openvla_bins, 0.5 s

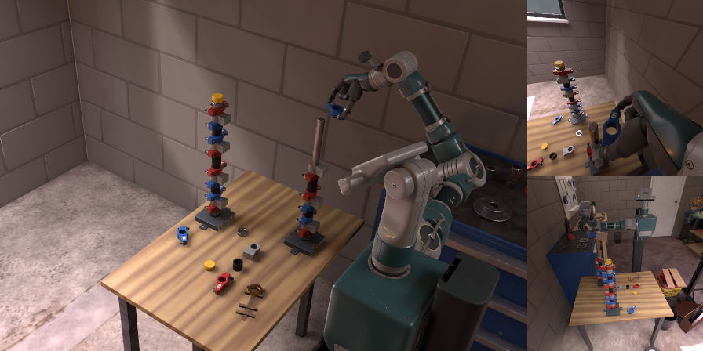R 208 -195 1636, -53 77 35, -31 -56 77, 51, tips 13 1 125, 15 89 126, 6 45 63, -10 43 56, -22 42 51. Base. Camera 1248, 6 -82 -57

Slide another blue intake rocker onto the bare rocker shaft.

109 131 125 128 128 128 96 128 128 128 128 128 128 128 128 128 128 128 128 128 128 128 128 128 128
